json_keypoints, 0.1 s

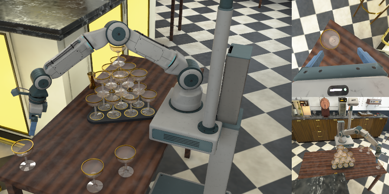R 627 422 188, 25 20 -95, 61 -79 0, 106. Base. Camera -194 1251 1015, 29 -79 -54, -94 -35 1
{"arm": {"points": [596.6, 397.7, 301.9, 588.4, 471.8, 188.6, 665.8, 371.8, 188.2]}, "base": [0.0, 0.0, 0.000]}

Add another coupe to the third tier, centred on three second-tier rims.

{"arm": {"points": [606.5, 437.2, 276.2, 598.5, 512.6, 163.7, 677.9, 414.1, 163.2]}}
